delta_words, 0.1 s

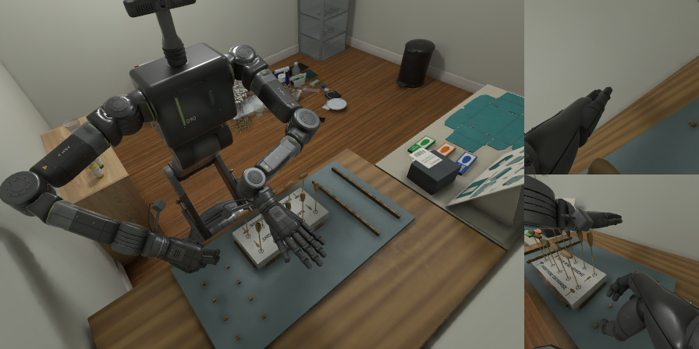R -235 777 449, 31 82 48, 84 0 -55, 41, tips 15 19 125, 24 74 126, 7 75 126, -10 40 66, -21 39 59. L 10 740 400, 30 87 -39, -52 49 70, 29, tips 56 -104 74, 27 -143 97, 4 -153 102, -18 -145 97, -40 -123 85. Base. Camera 878, -7 72 69, 100 10 0

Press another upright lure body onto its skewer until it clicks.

R right 0 close 1t500500500i500499500m500500500r500500500l501500500 L right 3 down 11 tipnear 3 tipright 2 close 1t500500501i500500500m500501500r500500500l500501500 B500500500
